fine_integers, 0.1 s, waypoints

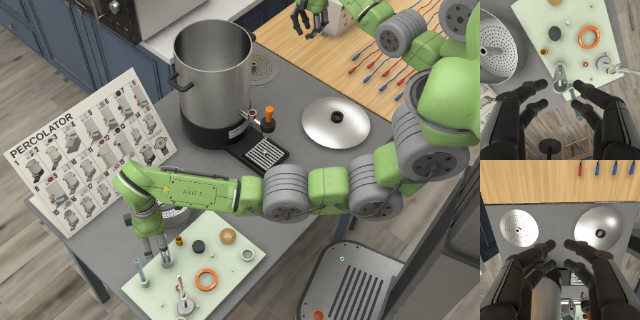R 494 -369 270, 0 0 -100, -97 26 0, 12, tips 19 -14 146, 18 14 147, -18 14 147, -18 -14 146. L 569 406 164, -1 0 -100, -71 70 1, 39, tips 19 27 147, 18 -27 147, -18 -28 147, -18 27 147. Base. Camera 137 813 1256, 26 -53 -81, -89 -45 1
49405,-36869,27002,19163,-24877,65,1180,1858,-1368,14620,1842,1413,14669,-1842,1372,14662,-1842,-1406,14626,56936,40637,16351,12111,-28899,-47,3876,1858,2737,14661,1842,-2739,14671,-1842,-2768,14682,-1842,2724,14684,0,0,0

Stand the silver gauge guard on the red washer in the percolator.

49362,-36928,26990,19164,-24880,60,1178,1857,-1375,14620,1842,1407,14668,-1842,1354,14657,-1842,-1410,14622,56916,40636,16393,12112,-28923,-60,3876,1858,2745,14659,1842,-2715,14665,-1842,-2777,14677,-1842,2733,14678,63,-32,2
